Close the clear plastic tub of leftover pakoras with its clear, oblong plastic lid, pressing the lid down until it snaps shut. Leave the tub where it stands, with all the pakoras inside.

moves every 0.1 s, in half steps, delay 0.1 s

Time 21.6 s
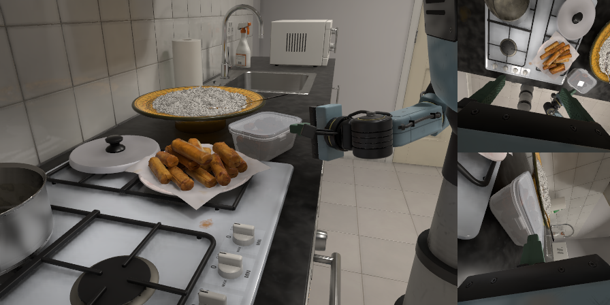C522 R534561445452521585490402518000e622543441 L478481378500600501530499595110e485440304

R498500507
R497500502
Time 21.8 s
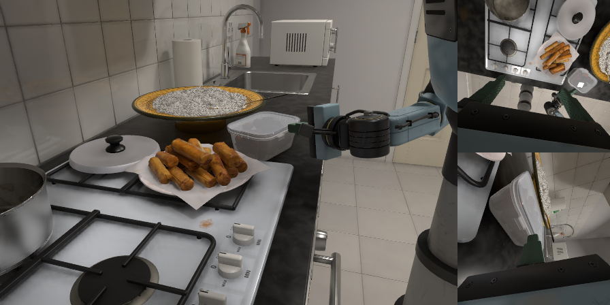C522 R533561445452521585490402518000e622543441 L478481378500600501530499595110e485440304

R496500498
R501498494
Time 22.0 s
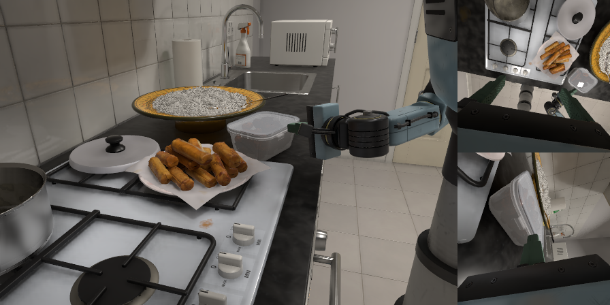C522 R533561446452521585490402518000e622543441 L478481378500600501530499595110e485440304

R507494492
R506486495
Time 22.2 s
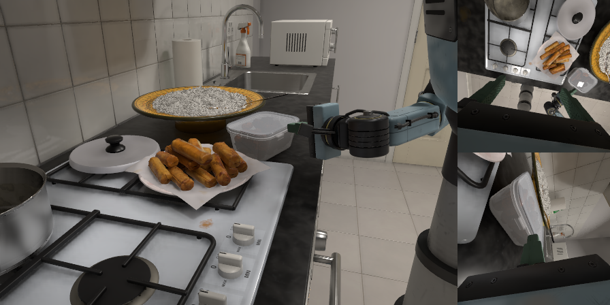C522 R534561445452521585490402518000e622544441 L478481378500600501530499595110e485440304

R500478500496500498500
R487478512483500490500e485498513
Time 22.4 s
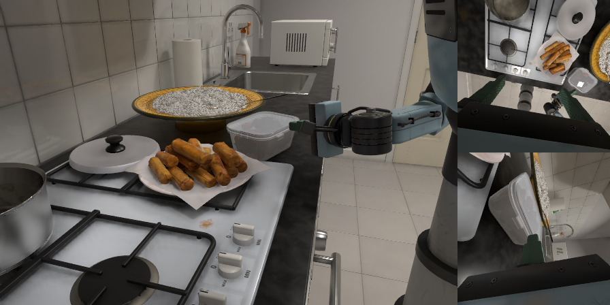C522 R534559445452522585489402519000e622543441 L478481378500600501530499595110e485440304

R471482521470502483500e473502517
R463490527461502477500e461508514
